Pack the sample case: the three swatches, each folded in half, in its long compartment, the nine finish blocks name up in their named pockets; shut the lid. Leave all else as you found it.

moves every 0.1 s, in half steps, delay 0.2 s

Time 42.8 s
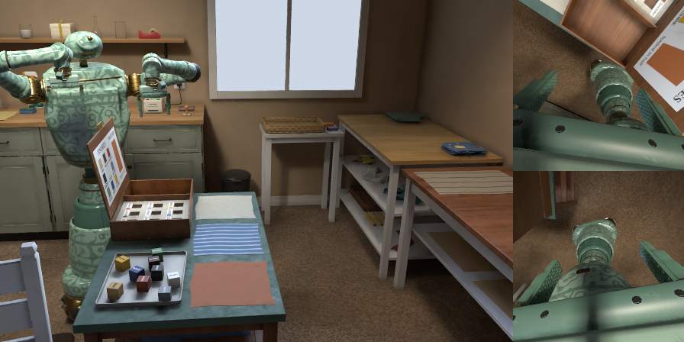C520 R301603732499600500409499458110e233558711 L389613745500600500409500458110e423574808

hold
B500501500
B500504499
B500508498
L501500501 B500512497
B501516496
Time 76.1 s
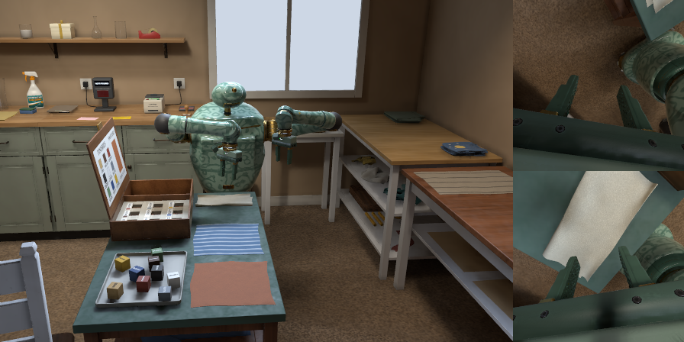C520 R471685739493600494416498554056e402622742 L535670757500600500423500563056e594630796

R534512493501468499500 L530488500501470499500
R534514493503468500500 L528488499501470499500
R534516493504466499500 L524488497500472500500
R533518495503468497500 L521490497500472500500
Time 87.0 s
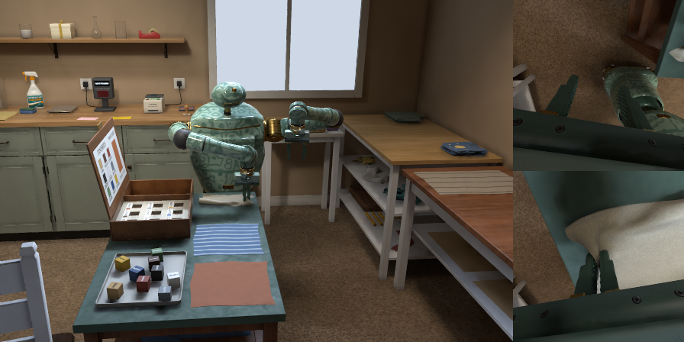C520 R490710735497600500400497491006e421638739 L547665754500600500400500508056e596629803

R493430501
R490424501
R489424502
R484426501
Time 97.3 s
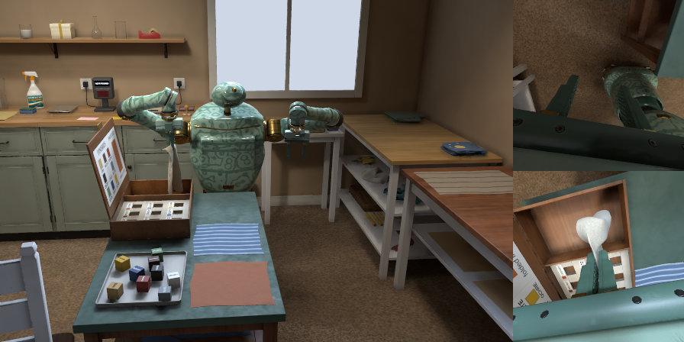C520 R409648728500600500600500510004e353613769 L547665754500600500400500508056e596629803

R538528503
R525536504
R514542504500500500500
R494542500500500503500
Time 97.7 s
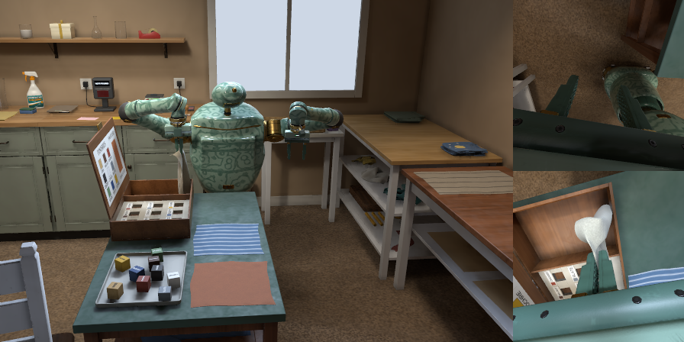C520 R419655729500600500600500510004e357615763 L547665754500600500400500508056e596629803

R479540498498502507500
R466538498500502508500
R460538498500500508500
R462538497498500510500
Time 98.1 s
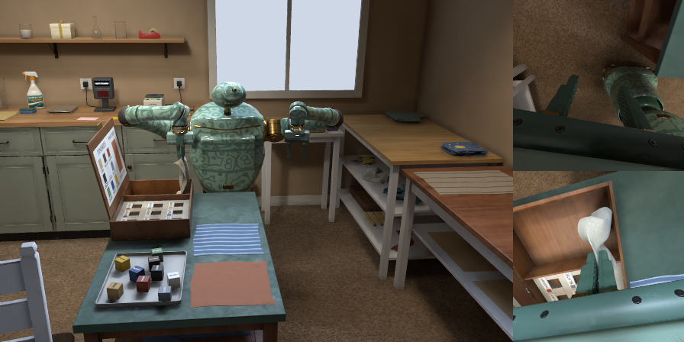C520 R417665729496600499600504509004e354619763 L547665754500600500400500508056e596629803

R465536497498500510500
R465534497500500508500
R463532498500500508500
R465530497498500510500
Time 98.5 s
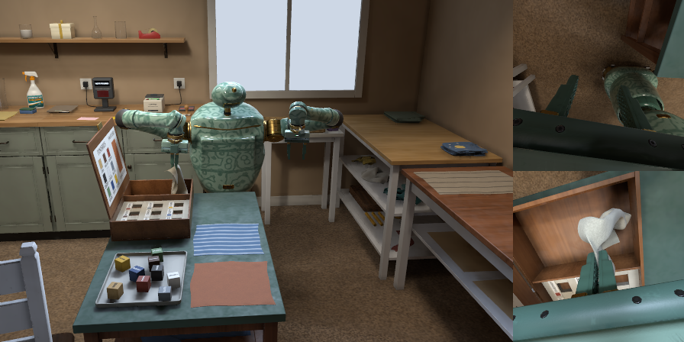C520 R409673728490599499599510509004e351623765 L547665754500600500400500508056e596629803

R469526498500500508500
R476520500500500506500
R483514499498500504500
R492506500
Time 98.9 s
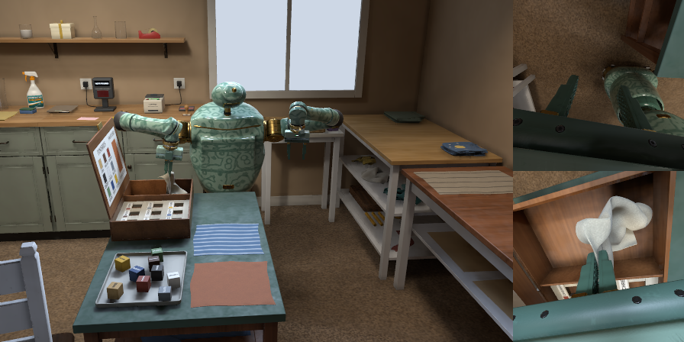C520 R402679727484599499598516510004e348625766 L547665754500600500400500508056e596629803

hold
R499498501
hold
R501496501
R504484502500500497500
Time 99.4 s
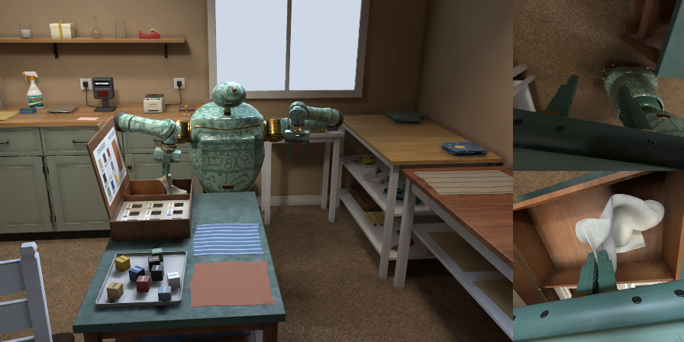C520 R400681727483598498598517510004e347626767 L547665754500600500400500508056e596629803

R504468502
R508450503500500494500
R514440504500500492500
R514434504502500490500
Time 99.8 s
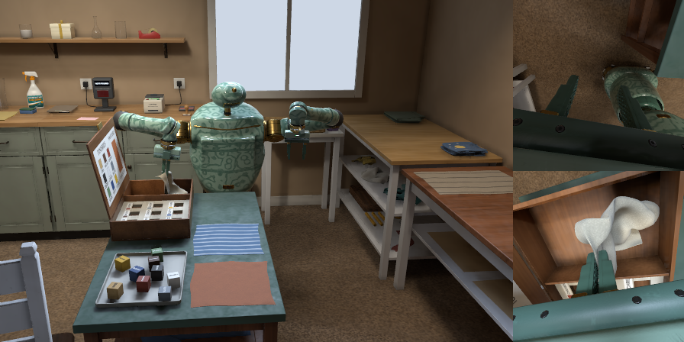C520 R401675727486599498598515510004e348624768 L547665754500600500400500508056e596629803

R514436504502500490500
R517436504500500492500
R517434504502500493500
R520432504500500494500
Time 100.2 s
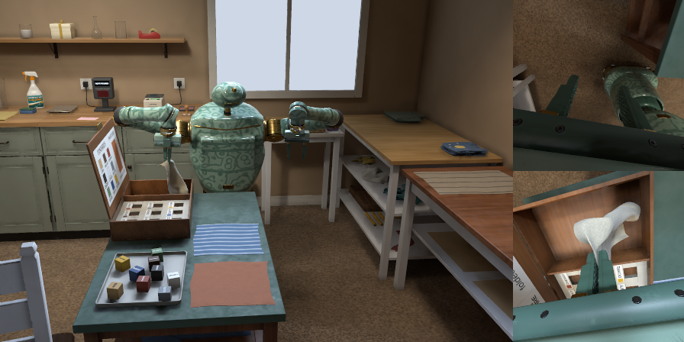C520 R404661728493600499599508510004e349618769 L547665754500600500400500508056e596629803

R520430504500500494500
R522432504502500496500
R525436504500500494500
R528446504500500494500
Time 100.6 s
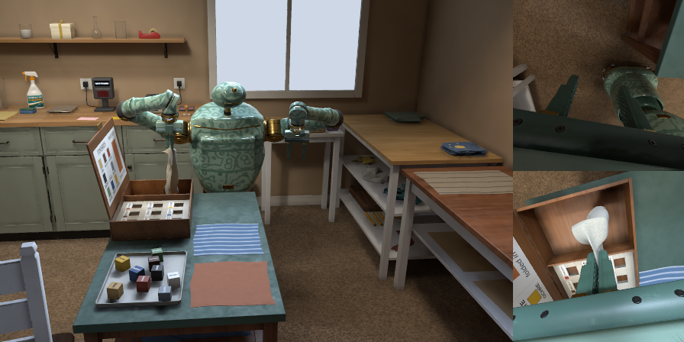C520 R409646728497600500599503510004e354611769 L547665754500600500400500508056e596629803

R531454504
R544462506500500497500
R555468507
R562476509
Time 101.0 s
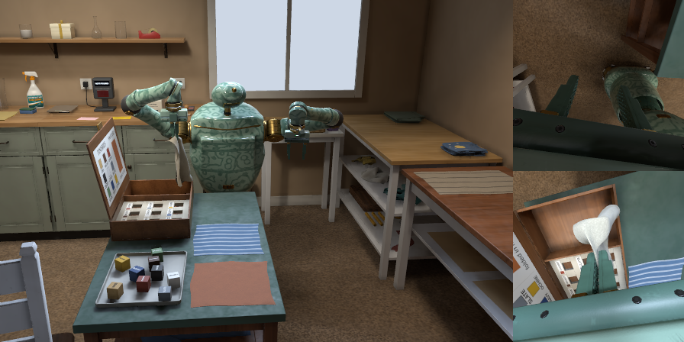C520 R415636729499600500600501510004e358606769 L547665754500600500400500508056e596629803

R566486508
R569502508
R566518508
R549532507
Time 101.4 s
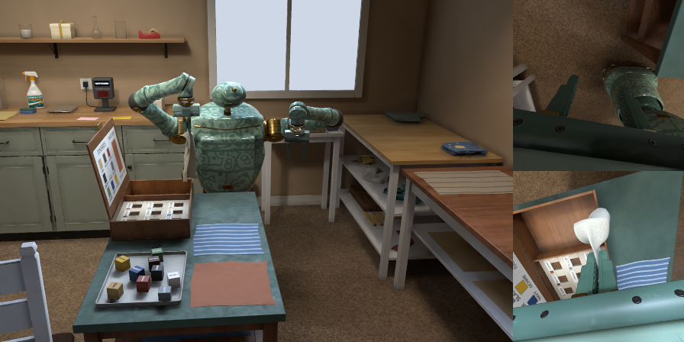C520 R431632730499600500600501510004e371602763 L547665754500600500400500508056e596629803

R528540504
R510546502e495524483
R497548500e485524489
R492542500
